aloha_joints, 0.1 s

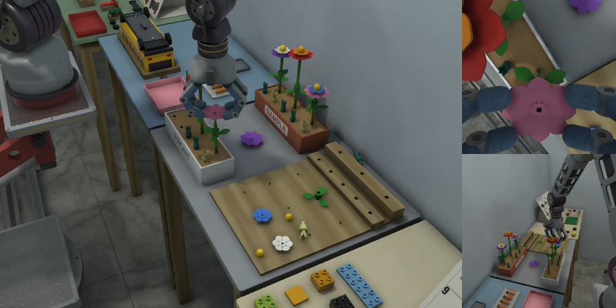R joints 47 23 118 0 39 -17, 602 -348 163, 0 0 -100, 86 -51 0, 39, tips 18 -28 130, 18 27 130, -18 27 130, -18 -27 130. Torso joints 408. Base. Camera 282 -1105 734, 33 69 -64, 90 -43 0
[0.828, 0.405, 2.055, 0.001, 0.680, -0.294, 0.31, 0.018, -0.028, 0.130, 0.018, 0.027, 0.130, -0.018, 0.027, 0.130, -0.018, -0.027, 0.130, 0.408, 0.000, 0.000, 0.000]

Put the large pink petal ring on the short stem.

[0.828, 0.412, 2.058, 0.001, 0.669, -0.294, 0.20, 0.018, -0.025, 0.129, 0.018, 0.022, 0.129, -0.018, 0.023, 0.129, -0.018, -0.023, 0.129, 0.408, 0.000, 0.000, 0.000]
